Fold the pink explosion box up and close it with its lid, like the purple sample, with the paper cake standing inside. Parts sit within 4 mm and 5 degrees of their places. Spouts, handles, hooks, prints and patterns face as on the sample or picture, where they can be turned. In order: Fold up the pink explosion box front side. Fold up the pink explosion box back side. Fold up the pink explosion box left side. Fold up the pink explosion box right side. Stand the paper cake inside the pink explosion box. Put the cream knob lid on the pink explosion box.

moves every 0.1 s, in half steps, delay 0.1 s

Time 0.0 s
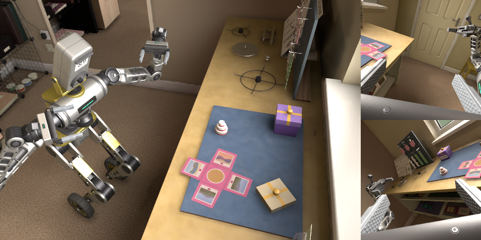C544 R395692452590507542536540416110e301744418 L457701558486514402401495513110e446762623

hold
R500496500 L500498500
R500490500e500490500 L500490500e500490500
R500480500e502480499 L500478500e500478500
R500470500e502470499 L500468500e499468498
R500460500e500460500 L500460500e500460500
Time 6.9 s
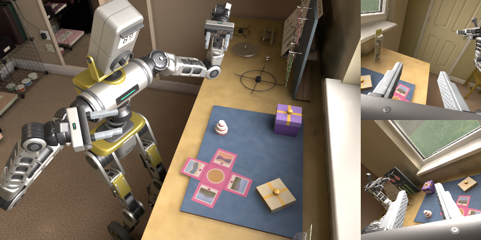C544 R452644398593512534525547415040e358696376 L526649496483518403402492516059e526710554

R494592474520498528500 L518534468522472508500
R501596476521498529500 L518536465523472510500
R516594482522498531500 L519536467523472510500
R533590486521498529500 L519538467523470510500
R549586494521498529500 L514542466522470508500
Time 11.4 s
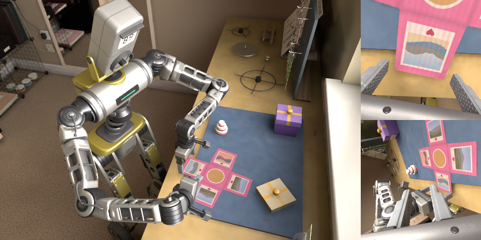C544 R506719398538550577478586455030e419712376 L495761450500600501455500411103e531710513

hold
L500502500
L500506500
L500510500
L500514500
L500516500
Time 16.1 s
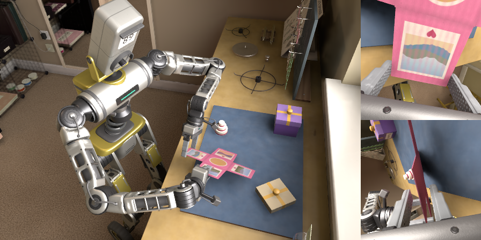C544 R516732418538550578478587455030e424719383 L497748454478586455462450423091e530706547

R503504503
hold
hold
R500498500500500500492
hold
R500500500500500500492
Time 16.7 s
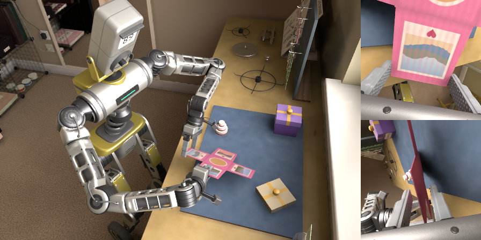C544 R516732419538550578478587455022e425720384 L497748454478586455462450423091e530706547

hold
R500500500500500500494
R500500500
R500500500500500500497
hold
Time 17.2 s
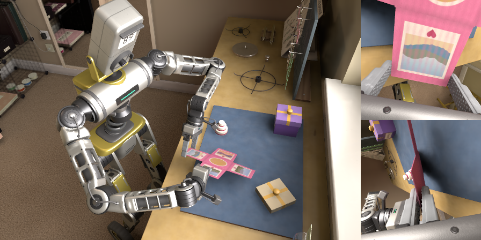C544 R516732419538550578478587455006e425720384 L497748454478586455462450423091e530706547

hold
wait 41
L500500500500500500516
hold
hold
hold
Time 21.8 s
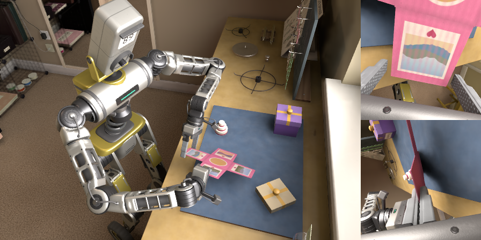C544 R516732419538550578478587455001e425720384 L497748454478586455462450423107e530706547

L501498502
L503496503
L502490506
R500502500498498501500 L502486509502500499500
R503506500498498504500 L503484510505498496500
R506514501495496509500 L500490510512496493500
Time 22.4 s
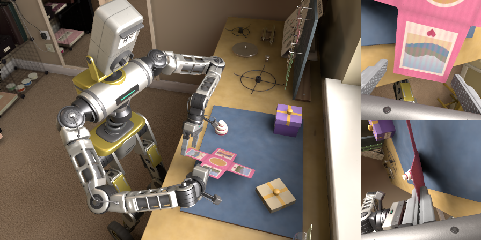C544 R516733419538551578478586454001e425720384 L497745455479587455462451422107e530705548

R507522502490494513500 L495500509517494489500e512490464
R508528504485494517500 L489510509522492485500e514500453
R511530507485494520500 L486514508522492482500e510506438
R512532508487492518500 L482516509522492480500
R509534511485492517500 L481516508521490478500
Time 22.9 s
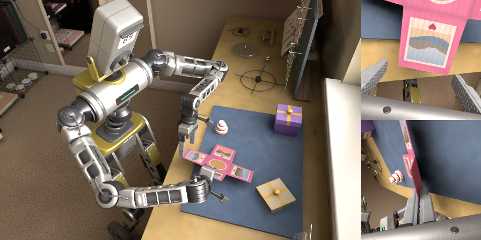C544 R519739420525563573468577445001e432715385 L495747458493595470462470413107e533704539

R508534509485494517500 L479516506520492477500
R506532508487494516500 L477516503517494476500
R504530505487496516500 L476518502516496475500
R501526504488496514500 L479522499514498476500e489502419
R500522503490498510500 L486528498511500481500e492492439
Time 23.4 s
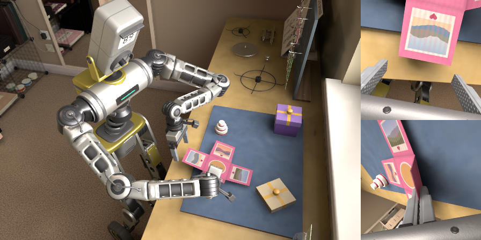C544 R520748422511574566461564434001e442711390 L489751459516598486463493407107e532708518

R501514502494498505500 L493536498507500487500e497484458
R500506500497500503500 L499534498e499488480
L503524497e502492496
L503512500e501496502
hold
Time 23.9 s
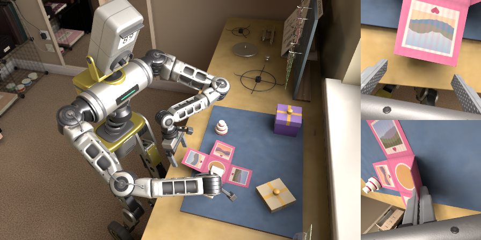C544 R520750422508577563459560431001e444710392 L488759459524597491463500407107e532705508

hold
L502500499500500500492
L503500497
L506500498500500500492
L509500495
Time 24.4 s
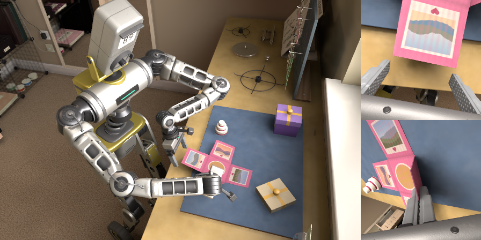C544 R520750422508577563459560431001e444710392 L489759458524597491463500407090e532705508

L511498494500498500492
L513494494500498503500
L521484491503500510492
L531470488507500515500
R498502501499500498500 L541456485509498521492
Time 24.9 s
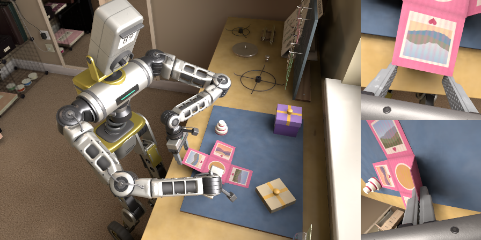C544 R521750422508577563459560431001e444710392 L492757457519598493463500407075e533703511

R492502506499498496500 L552452479509498524500
R486504508498496491497 L564462477509498521492
R486504511498496488500 L571478474507498515500
R485506510497496487500 L576496473503496507492
R489506506496498485500 L573506472501498504500
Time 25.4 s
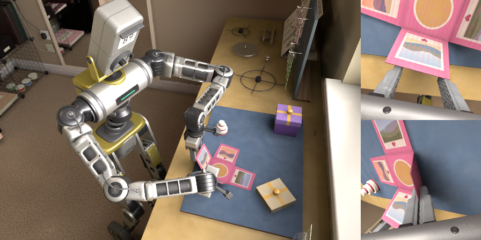C544 R519752423517579559465561429001e439713389 L507747451501600500463500407050e536696517

R493506503496498488500 L570520475501500502492
R496504501498498491500 L562534475
L553550480500500497492
L540554483
L525544490499500498496
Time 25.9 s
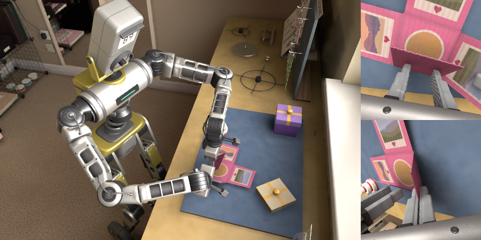C544 R518752423523578558471562427000e433716386 L524755445500600500464500407034e536697516

L512530496
L504516499
hold
L500500500
hold
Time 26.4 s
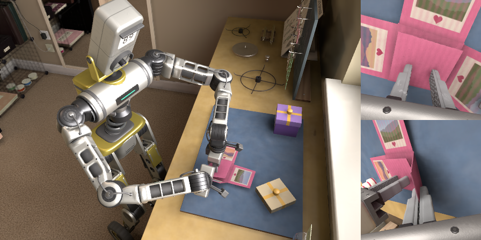C544 R518752423523578558471563428000e434716387 L526761444500600500464500407030e535700515

hold
hold
hold
hold
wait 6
L498490501
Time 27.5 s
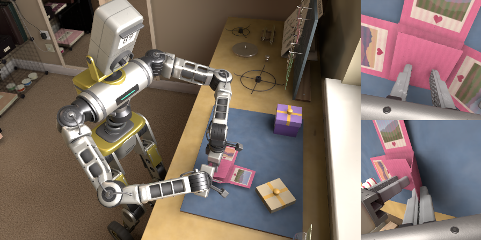C544 R518752423523578558471563428000e434716387 L526761444500600500464500407030e535700515

L493478503
L482462507
L470450511
L457446517
L447452520e505476503
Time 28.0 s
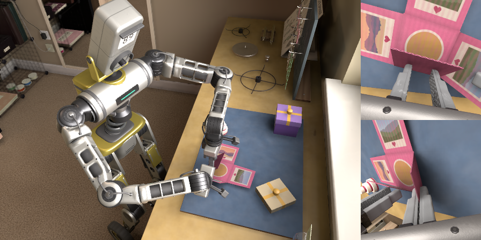C544 R518752423523578558471563428000e434716387 L521752446500600500464500407030e536697516

L441468522
L441482522
L453492518
L470498511
L487502506501500502500
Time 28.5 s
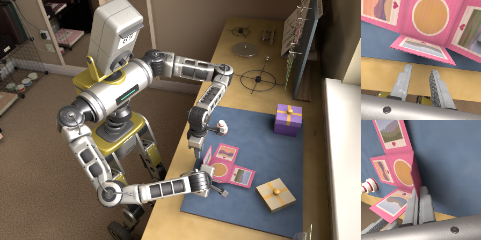C544 R518752423523578558471563428000e434716387 L507745451501600500464500407030e536694517

hold
hold
hold
L503486500
R500504500497500500500 L507470499
R498502501493500495500 L517456496
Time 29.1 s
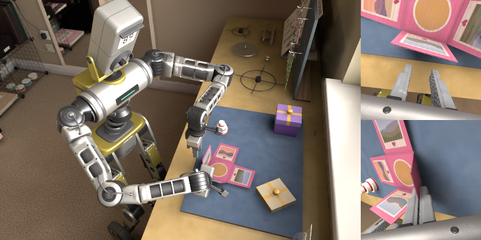C544 R518752423523578558471563428000e434716387 L506745451500600500464500407030e536694517

R496500501491500489500 L532454492
R491496502489500480500e466518489 L556468480
R488494504487500474500 L579488467
R490494503487500477500 L591504457
R491496502490500485500 L597510455
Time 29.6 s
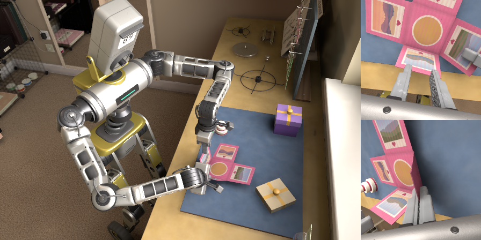C544 R516751424533578553479561423000e427719384 L518736447500600500464500407030e537689516

R496500501497500493500 L600516455
L602518454
L600520453
L599520454
L594520458
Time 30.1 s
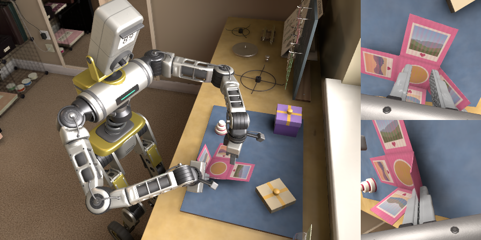C544 R515750425539577550483560421000e424720383 L545740435499600501464500407030e535689506

L584524461
L561540471499504498500
L537558483500506497500
L518564493500506497500
L503554497499506498500
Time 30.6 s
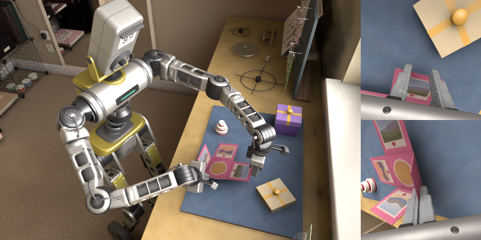C544 R515750425539577550483560421000e424720383 L563749427499600500462500408030e528690489

L485528504499506498500
L470496511
R503502500500500503500 L457470519
R507504497501500507500 L443460525
R515506493504502512500 L430470528
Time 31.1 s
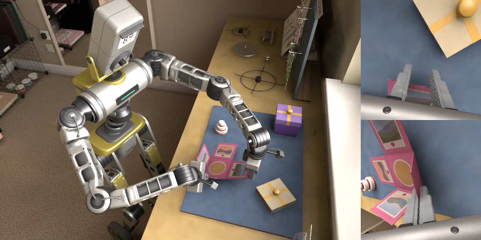C544 R514750425537578551483560422000e424720383 L560752429501600499459500409030e531693495

R521510491507504515500 L421488530
R522510490505504516500 L418506535
R518510491505504516500 L424514536
R517508492504504512500 L431528532
R512506493501504504500 L437540527
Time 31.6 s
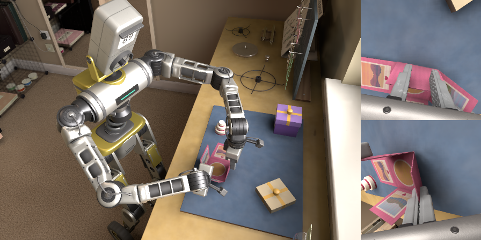C544 R516753424520579559471562427000e434716387 L541747437501600499459500409030e535693509

R507504497 L448546521
R502504499499502498500 L460552517
R502504499 L474546513
L488532507
L494516502
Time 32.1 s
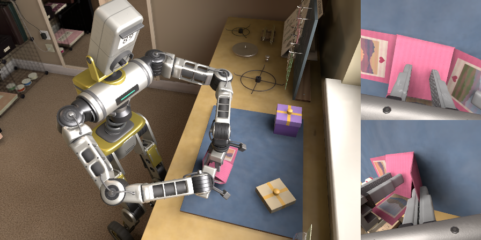C544 R518753423518578560468562429000e436716388 L529759442500600500459500409030e535699514

hold
hold
hold
hold
hold
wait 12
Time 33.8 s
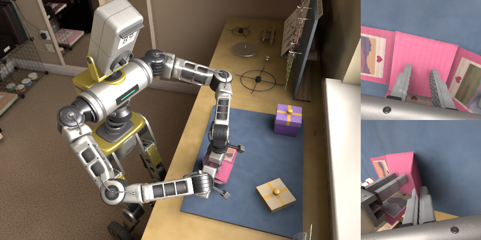C544 R518753423519578560468562429000e436716388 L528761443500600500458500409030e535700514

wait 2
L504490499
L509478498
L519462495
L530450489
R500506497505500496500 L542446482
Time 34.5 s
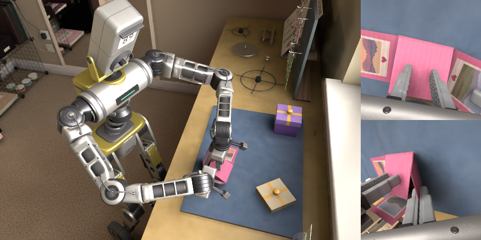C544 R518753423519578560468562429000e436716388 L531755442500600500458500409030e535698514

R499510496511500494500 L552452476
R498512491518500491500 L558468474
R498514491524500488500 L558482474
R497514490524502488500 L546492481
R497512493522502490500 L530498486
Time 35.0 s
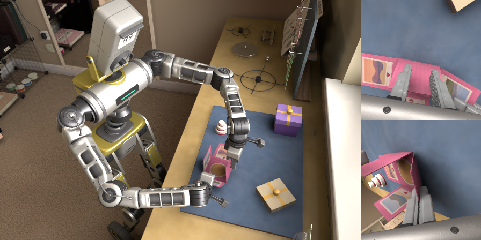C544 R518755422524565572473575440000e433719389 L545746436500600500458500409030e535692508

R498510494517500492500 L513502494
R499508496511500494540
R499504498503500497540 L501500502
R500500500499500498521
hold
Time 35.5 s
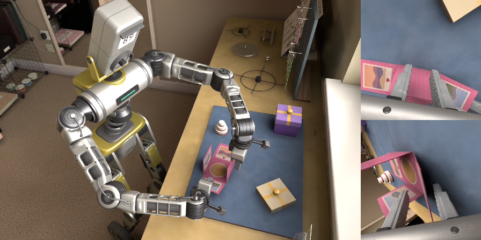C544 R517757421527555579478583449040e431723390 L547746435500600500458500409030e535692506

R498500501500500500500
R487500506 L504502505499504498500
R469500512 L506502511497508500500
R446496523499500498500 L512502521494518499500
R430494531498496494500 L518502529493526498500
